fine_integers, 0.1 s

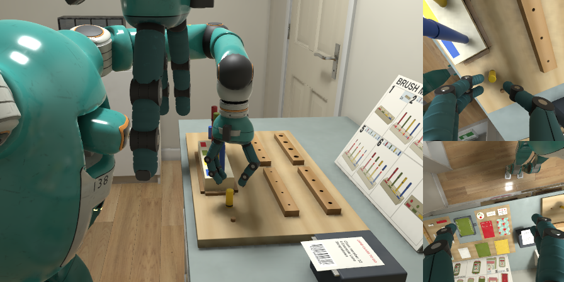R 321 -354 373, 0 0 -100, 0 100 0, 126, tips 0 -75 146, 12 74 147, -12 74 147. L 396 89 94, 0 0 -100, 93 -38 0, 32, tips 0 25 145, 12 -24 146, -12 -25 147. Base. Camera 378 -688 493, -3 93 -37, 100 4 1
32094,-35422,37345,32,31413,41,12610,0,-7490,14558,1152,7365,14673,-1151,7365,14673,39591,8926,9392,26045,17501,-1,3246,0,2524,14538,1151,-2402,14622,-1152,-2462,14686,0,0,0

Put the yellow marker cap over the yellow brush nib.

32110,-35435,37321,32,31415,39,12610,0,-7487,14559,1152,7360,14675,-1151,7360,14675,39591,8925,8692,26042,17502,-6,2712,0,2024,14538,1152,-2002,14622,-1151,-1862,14686,-15,12,0
